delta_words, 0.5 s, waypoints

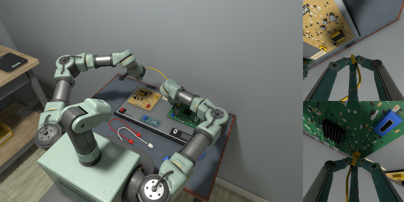R 170 831 838, 33 82 48, -86 5 50, 5, tips 0 -12 147, 4 8 145, -8 8 146. L -59 735 949, 26 83 50, -88 -1 47, 5, tips 0 14 148, 5 -6 147, -7 -6 147. Base. Camera 1744, 1 71 71, 100 -1 0

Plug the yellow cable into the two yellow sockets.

R right 1 down 5 away 1 tipnear 2 tipleft 1 open 23t500539469i488473485m515474484 L right 1 down 2 away 2 tipaway 0 open 23t500462471i487526483m512525484 B500500500
